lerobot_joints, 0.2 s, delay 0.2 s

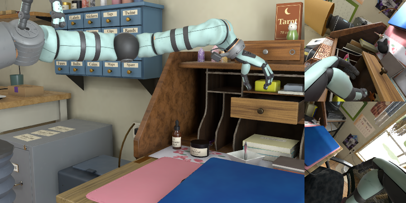R joints 144 39 -88 108 -112 96 -111, 401 54 1153, 0 0 -100, 100 0 0, 81, tips 13 -10 103, 18 89 104, 3 90 105. L joints 53 80 -25 54 83 -64 11, 581 681 998, 5 31 -95, -97 -21 -12, 34, tips 12 -16 104, 18 -62 105, 4 -62 105. Torso joints 213. Camera 882 -305 1106, -56 81 -15, 82 57 -1
{"right_j1.pos": 143.5, "right_j2.pos": 39.4, "right_j3.pos": -88.3, "right_j4.pos": 107.9, "right_j5.pos": -111.8, "right_j6.pos": 96.2, "right_j7.pos": -110.8, "right_grip.pos": 100, "right_thumb_x.pos": 12.6, "right_thumb_y.pos": -10.3, "right_thumb_z.pos": 103.3, "right_index_x.pos": 17.8, "right_index_y.pos": 89.0, "right_index_z.pos": 104.3, "right_middle_x.pos": 3.4, "right_middle_y.pos": 89.6, "right_middle_z.pos": 105.3, "left_j1.pos": 52.5, "left_j2.pos": 79.6, "left_j3.pos": -25.2, "left_j4.pos": 53.6, "left_j5.pos": 82.7, "left_j6.pos": -64.4, "left_j7.pos": 11.1, "left_grip.pos": 42, "left_thumb_x.pos": 12.4, "left_thumb_y.pos": -16.0, "left_thumb_z.pos": 104.2, "left_index_x.pos": 17.6, "left_index_y.pos": -62.4, "left_index_z.pos": 105.5, "left_middle_x.pos": 3.7, "left_middle_y.pos": -62.4, "left_middle_z.pos": 105.4, "t1.pos": 212.7}

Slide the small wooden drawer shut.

{"right_j1.pos": 143.6, "right_j2.pos": 39.4, "right_j3.pos": -88.3, "right_j4.pos": 107.9, "right_j5.pos": -111.7, "right_j6.pos": 96.2, "right_j7.pos": -110.8, "right_grip.pos": 100, "right_thumb_x.pos": 12.6, "right_thumb_y.pos": -10.3, "right_thumb_z.pos": 103.3, "right_index_x.pos": 17.8, "right_index_y.pos": 89.0, "right_index_z.pos": 104.3, "right_middle_x.pos": 3.4, "right_middle_y.pos": 89.6, "right_middle_z.pos": 105.3, "left_j1.pos": 53.9, "left_j2.pos": 80.1, "left_j3.pos": -32.4, "left_j4.pos": 66.1, "left_j5.pos": 75.4, "left_j6.pos": -67.8, "left_j7.pos": 13.8, "left_grip.pos": 42, "left_thumb_x.pos": 12.4, "left_thumb_y.pos": -16.2, "left_thumb_z.pos": 104.3, "left_index_x.pos": 17.5, "left_index_y.pos": -62.4, "left_index_z.pos": 105.5, "left_middle_x.pos": 3.7, "left_middle_y.pos": -62.5, "left_middle_z.pos": 105.3, "t1.pos": 212.2}
